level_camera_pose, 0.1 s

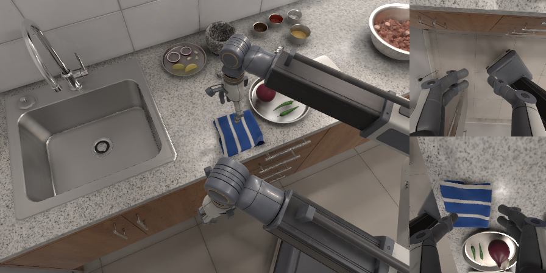R 77 753 500, 3 100 -5, -36 6 93, 72, tips 0 -45 146, 12 44 147, -12 44 147. L 33 715 157, 0 100 -1, 92 0 39, 33, tips 0 26 145, 12 -24 146, -12 -24 146. Camera 858, -1 88 47, 100 1 0
R519688375503600495464506593072t500500500i500500500m500500500 L508679289500600499592500539033t500500500i500500500m500500500

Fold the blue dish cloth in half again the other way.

R520684366501600497464503593072 Li500500501
